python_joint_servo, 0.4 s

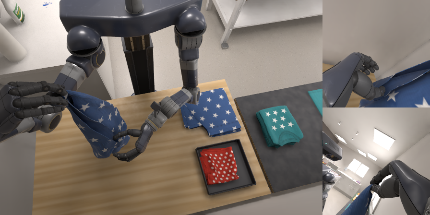R joints 35 94 -12 49 146 -105 -30, 404 -220 1479, -27 84 -47, -14 45 88, 0, tips 15 41 125, 22 52 126, 9 53 127, -13 47 122, -28 49 109. L joints -2 33 -34 106 35 -49 77, 469 -161 1169, -6 -99 -14, -100 6 0, 47, tips 15 -16 124, 21 -77 126, 4 -78 126, -13 -78 122, -27 -80 109. Torso joints 609. Base. Camera 645 -47 1852, -39 10 -92, 22 97 1
right.servo_j([0.614, 1.642, -0.218, 0.863, 2.557, -1.825, -0.531])
right.gripper.move(0.000)
right.move_thumb(0.015, 0.041, 0.125)
right.move_index(0.022, 0.052, 0.126)
right.move_middle(0.009, 0.053, 0.127)
right.move_ring(-0.013, 0.047, 0.122)
right.move_little(-0.028, 0.049, 0.109)
left.servo_j([-0.038, 0.581, -0.589, 1.854, 0.608, -0.856, 1.352])
left.gripper.move(0.047)
left.move_thumb(0.015, -0.016, 0.124)
left.move_index(0.021, -0.077, 0.126)
left.move_middle(0.004, -0.078, 0.126)
left.move_ring(-0.013, -0.078, 0.122)
left.move_little(-0.027, -0.080, 0.109)
torso.move(0.609)
base.move(0.000, 0.000, 0.000)

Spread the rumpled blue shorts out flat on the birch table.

right.servo_j([0.614, 1.643, -0.218, 0.862, 2.557, -1.824, -0.530])
right.move_thumb(0.021, 0.082, 0.100)
right.move_index(0.018, 0.027, 0.113)
right.move_middle(0.005, 0.039, 0.119)
left.servo_j([-0.076, 0.602, -0.588, 1.803, 0.584, -0.822, 1.367])
left.gripper.move(0.046)
left.move_thumb(0.015, -0.016, 0.125)
left.move_index(0.021, -0.078, 0.126)
